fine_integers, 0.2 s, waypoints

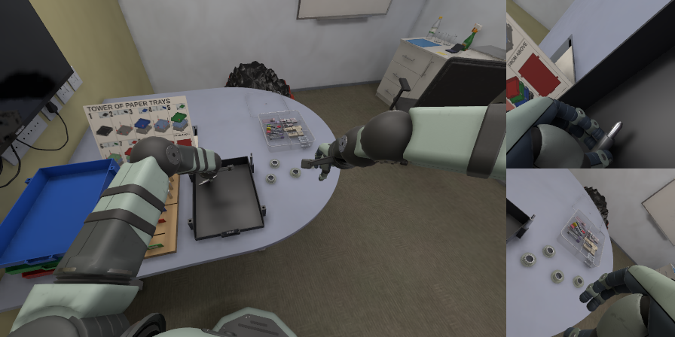R 504 -99 309, 0 0 -100, 100 10 0, 30, tips 13 18 105, 20 60 105, 5 61 105, -9 34 55. L 628 306 27, 1 0 -100, -74 -67 0, 9, tips 13 -28 104, 20 -50 105, 5 -49 105, -8 -34 49. Base. Camera 133 15 707, 65 12 -75, 19 -98 0
50365,-9878,30884,21078,23282,-84,2975,1268,1802,10452,1953,6021,10516,513,6052,10528,-864,3415,5535,62836,30586,2731,28710,-12708,119,894,1277,-2806,10431,1967,-5023,10476,529,-4896,10504,-804,-3395,4868,0,0,0

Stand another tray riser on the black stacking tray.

50298,-9875,30911,21217,23157,-58,3011,1281,1775,10454,1961,6041,10486,510,6072,10534,-863,3435,5546,62836,30586,5731,28750,-12540,226,0,1400,-4102,10016,1885,-4477,10301,454,-4228,10212,-803,-3474,4735,-7,-6,-4
